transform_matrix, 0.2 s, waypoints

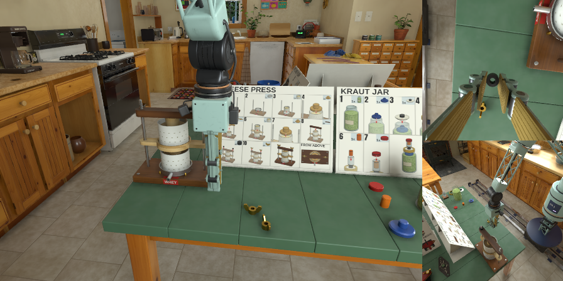R 768 -182 88, 0 0 -100, 100 -1 0, 25. Base. Camera 132 -280 491, 90 15 -40, 15 -99 -2
matrix: 0.006 1.000 0.003 0.768 1.000 -0.006 -0.003 -0.182 -0.003 0.003 -1.000 0.088; gripper: 0.025
base: 0.000 0.000 0.000

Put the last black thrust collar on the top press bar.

matrix: 0.013 1.000 0.002 0.785 1.000 -0.013 0.001 -0.154 0.001 0.002 -1.000 0.129; gripper: 0.000
